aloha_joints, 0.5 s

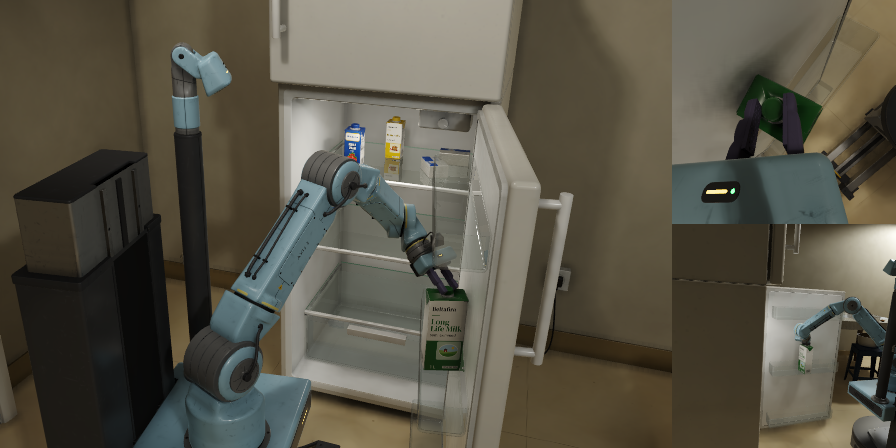R joints -58 39 3 90 152 -92 158, 455 381 709, 60 -55 -59, -68 -74 0, 26. Torso joints 199. Base. Camera 416 -913 1401, -15 91 -39, 98 18 3
[-1.013, 0.689, 0.053, 1.574, 2.647, -1.614, 2.754, 0.36, 0.199, 0.000, 0.000, 0.000]

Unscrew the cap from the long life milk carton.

[-0.892, 0.545, 0.187, 1.880, 2.105, -1.203, 2.589, 0.00, 0.198, 0.000, 0.000, 0.000]
